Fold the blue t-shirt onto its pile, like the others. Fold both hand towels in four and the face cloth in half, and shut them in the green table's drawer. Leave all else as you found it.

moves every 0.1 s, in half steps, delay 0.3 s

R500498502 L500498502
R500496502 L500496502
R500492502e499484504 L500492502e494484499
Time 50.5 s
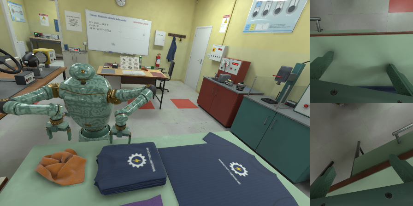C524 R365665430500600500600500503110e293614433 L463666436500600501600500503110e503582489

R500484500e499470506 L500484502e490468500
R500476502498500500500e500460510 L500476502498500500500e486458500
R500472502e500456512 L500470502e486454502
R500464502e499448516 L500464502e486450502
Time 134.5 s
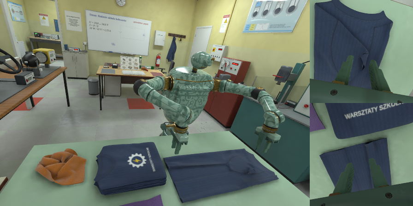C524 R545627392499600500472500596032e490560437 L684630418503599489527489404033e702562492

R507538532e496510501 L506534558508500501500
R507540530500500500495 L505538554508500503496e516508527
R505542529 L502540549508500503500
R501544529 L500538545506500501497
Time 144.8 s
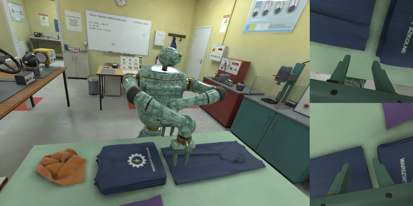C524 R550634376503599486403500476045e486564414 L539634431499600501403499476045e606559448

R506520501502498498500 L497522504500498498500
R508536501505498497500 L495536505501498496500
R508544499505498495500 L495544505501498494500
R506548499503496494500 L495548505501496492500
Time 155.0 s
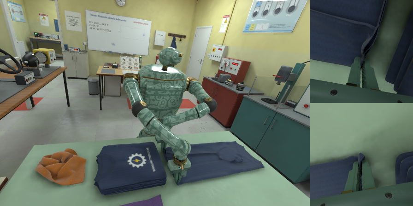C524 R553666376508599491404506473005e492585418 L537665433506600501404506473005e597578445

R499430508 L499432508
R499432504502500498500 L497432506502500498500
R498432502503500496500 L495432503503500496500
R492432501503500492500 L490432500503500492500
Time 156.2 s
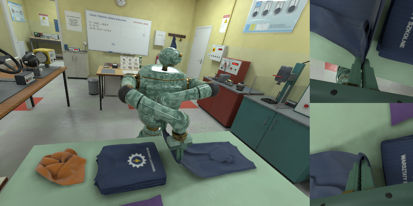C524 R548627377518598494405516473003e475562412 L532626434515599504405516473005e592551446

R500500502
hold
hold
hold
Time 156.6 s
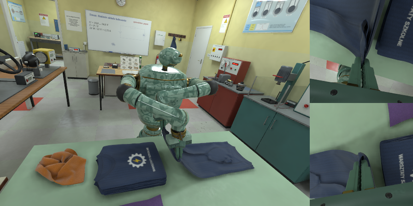C524 R547624377519598494405517473003e473561412 L531624434516599505405517473005e590550446

hold
R500500500 L500500500
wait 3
B500497500
B500490500
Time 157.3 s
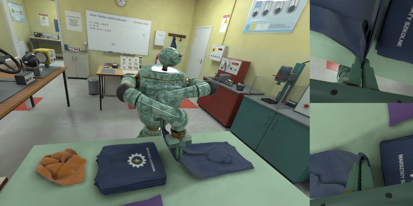C524 R547624377519598494405517473003e473561412 L531624434516599505405517473005e590550446

B500481500
B501471500
B501461500
B501453500
B501447500
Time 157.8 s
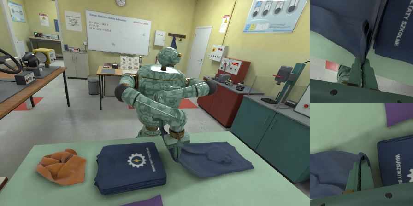C524 R544624376519598494405517473003e469561411 L528624433516599505405517473005e586550445

B501443500
B501442500
B501442500
B500444500
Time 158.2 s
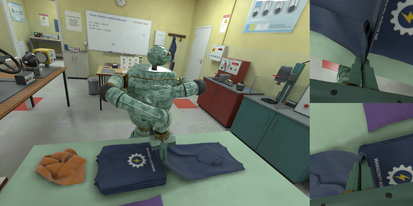C524 R522624369519598494405517473003e445561404 L506624426516599505405517473005e562550438

B500448500
B501454499
B501461499
B500471500
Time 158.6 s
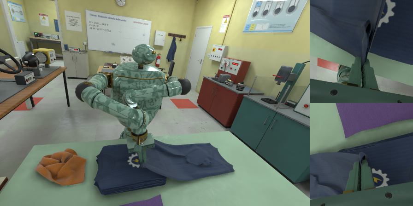C524 R502625363519598494405517473003e428561399 L486624420516599505405517473005e544550433

B500482500
B500492500
hold
hold
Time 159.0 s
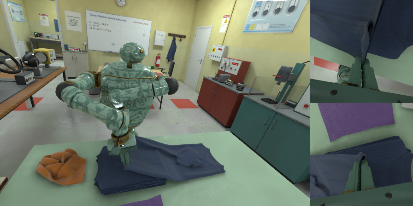C524 R485625358520598495405518473003e411561394 L469624415517598505405517473005e528550428

hold
hold
hold
hold
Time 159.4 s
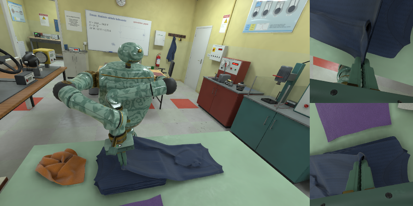C524 R484625358519598494405517473003e410561394 L468624415516599505405517473005e526550428

hold
hold
R492508499500500498500 L492508499500500498500
R482516497501500496500 L482516497501500496500
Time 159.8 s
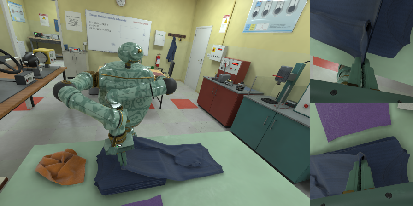C524 R484624358519598494405517473003e410561394 L468624415516599505405517473005e526550428

R473528493501500492500 L472528495501500492500
R469536491504500489500 L466536494504500490500
R467542492504500489500 L466542494504500490500
R469544491502500488500 L468544495502500490500
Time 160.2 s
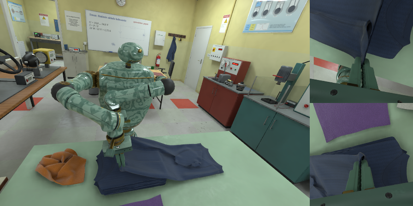C524 R482627358521598495406519473003e408562394 L465626415518598505406519473005e524551427

R471546491502500490500 L470546495502500490500
R471546493503500492500 L470546495501500492500
R475548494501500492500 L475548494501502492500
R477548494501500492500 L477548494501502492500e467566504
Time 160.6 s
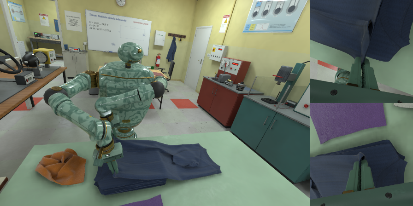C524 R475636356529596497407527474003e399569393 L459636413526596508408527473005e511556426

R483540495501500492500 L481540495e486588502
R489528496 L488530498501498496500e497584504
R494514499500500498500 L496516499e501550504
hold
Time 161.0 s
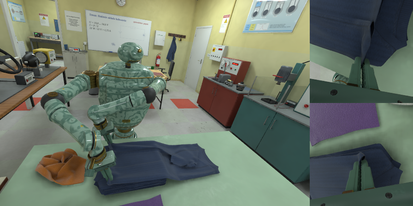C524 R470646354534594499409533474003e394577394 L453646412532594509409533475005e501566427

hold
hold
hold
R500500500500500500527 L500500502500500500525
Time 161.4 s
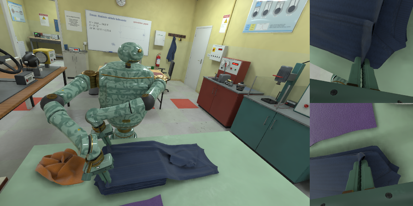C524 R469649354536593499410534474003e392579395 L452649411533594510410534474005e500578428

L500498502
hold
hold
hold
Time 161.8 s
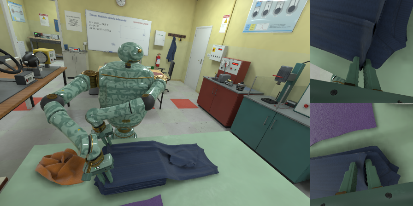C524 R468649354536593499410534474030e392579395 L452649411533594510410534474026e500578428

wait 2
R488500498497500506500 L486502498497500508500
R473502493496500513500 L473502493495500515500
R455498488494500523500 L457498489494500523500
R448490485491500529500 L448490485491500527500
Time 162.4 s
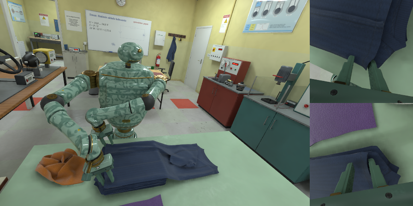C524 R468649354535594499410534474030e392579395 L452649411533594509410534474030e500577428

R459474489491500527500 L459476489491500527500
R476456496494500523500 L479458494494500523500
R492442501497500518500 L494442497495500517500
R502434502498500514500 L500436500496500511500
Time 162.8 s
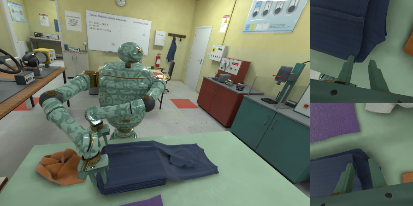C524 R459649351519598494405517473030e392575394 L443648409516599505405517473030e501580428

R513432506498500510500 L511434506499500508500
R525434510499500506500 L525436508499500506500
R540440513499500504500 L541440511499500504500
R548444514499500504500 L548444514499500504500
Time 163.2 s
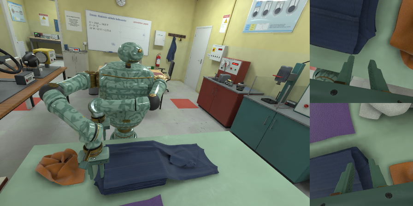C524 R458635351507599491404505473030e395563394 L442634408504600501404504473030e510574426

R554450517499500504500 L554452517
R555458520499500504500 L556460518500500502500e562486503
R555472520 L556472516
R556480518 L556482516
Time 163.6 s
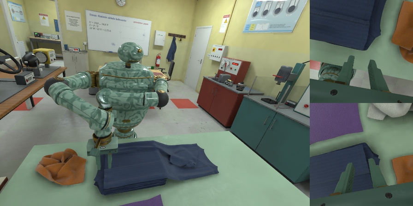C524 R466624353505599490404502473030e401558394 L450623411501600500404501473030e519569425

R558486518 L558488518
R560488518 L560490518
R563492521 L566492519
R565494521 L566494519
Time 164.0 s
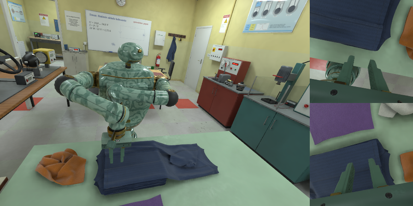C524 R478618357503599490404500473030e412554395 L462618414500600500404500473030e532566426

R556496518 L556496518500500500500
R540498513 L540498513
R521498508 L521498508
hold
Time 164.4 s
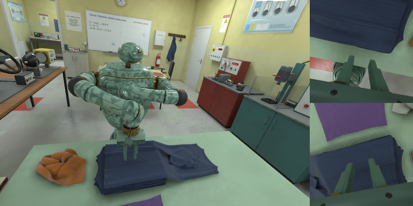C524 R492617361503599490404500473030e424555398 L475616418500600500404500473030e545565430

hold
hold
hold
B500503500
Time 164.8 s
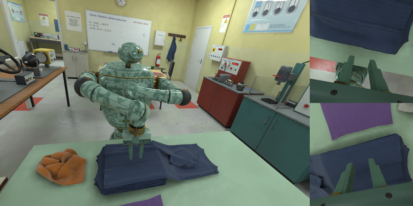C524 R496617362503599490404500473030e430555399 L479616419500600500404500473030e551565432

B500510500
B500517500
B500524500
B499531500
B499538500
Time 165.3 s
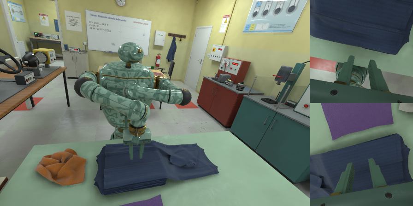C524 R497617362504599490404501473030e431555400 L480616419500600500404500473030e552565432

B500544500
B500549501
B499553501
B499557500
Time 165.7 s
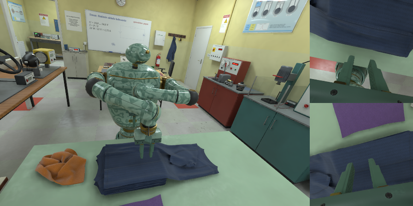C524 R511617367504599490404501473030e448555405 L495616424500600500404500473030e569565437

R500498502 B499561500
B499563500
B500564501
B500565501
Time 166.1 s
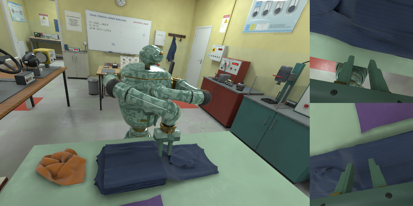C524 R531617372503599490404501472030e465555409 L514616429500600500404500472030e586565442

B499565500
B499563500
B499561501
B499558501
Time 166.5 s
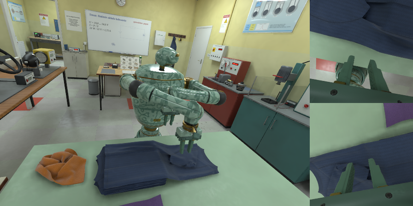C524 R557617379503599490404501472030e491555417 L541616436500600500404500472030e612565449

B500554500
B500550500
B499545500
B499539500
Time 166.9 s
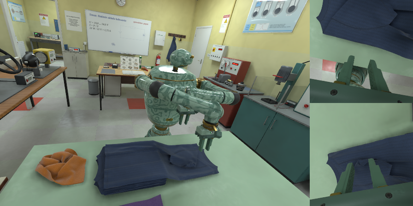C524 R582617387503599490404500472030e516555424 L566616444500600500404500472030e637565457

B500533500
B500527500
B500519501
B500511501
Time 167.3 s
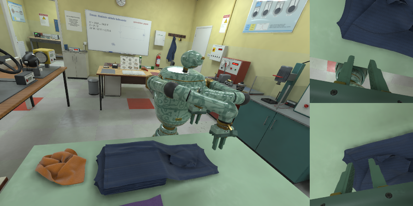C524 R601617392503599490404500472030e534555429 L584616449500600500404500472030e655565462

hold
hold
hold
hold
